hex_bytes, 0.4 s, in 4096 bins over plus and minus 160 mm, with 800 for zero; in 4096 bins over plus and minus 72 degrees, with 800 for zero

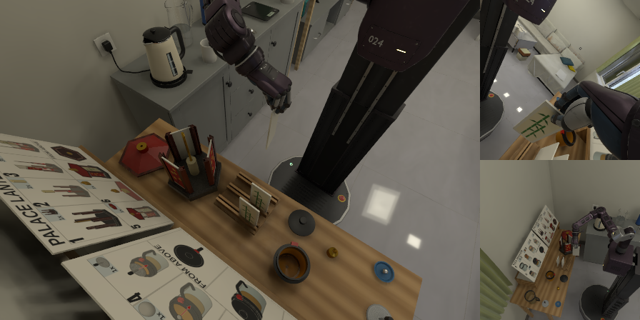R 91 394 403, 14 99 -7, 90 -15 -41, 0, tips 13 32 104, 20 44 105, 5 44 105, -8 34 48, -18 34 44. Base. Camera 732, 1 84 54, 100 -1 0

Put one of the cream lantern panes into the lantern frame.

7615A97848067A0A8BFFF8008008008047ED7FD80080080080180B7F17FD80C7F3800800800
